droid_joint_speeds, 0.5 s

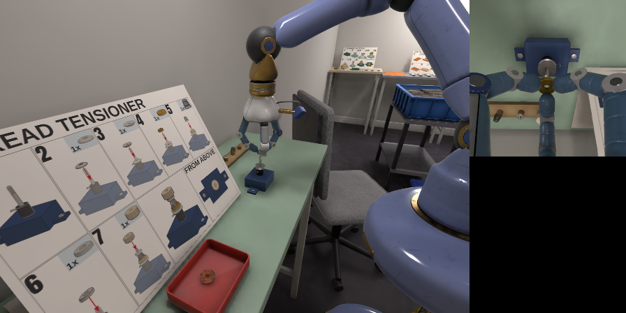R joints 71 41 74 109 -44 66 -23, 461 -126 95, -1 0 -100, 74 67 0, 15, tips 0 -17 132, 13 7 132, -13 7 132. Torso joints 508. Base. Camera 438 436 357, 14 -89 -44, -99 -15 -1

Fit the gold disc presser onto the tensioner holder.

[-0.03, 0.02, -0.04, 0.03, -0.03, -0.05, 0.02, 1.00, 0.000, 0.000, 0.000, 0.000, 0.000, 0.000, 0.000, 0.000, 0.000, 0.000, 0.000, 0.000, 0.000]
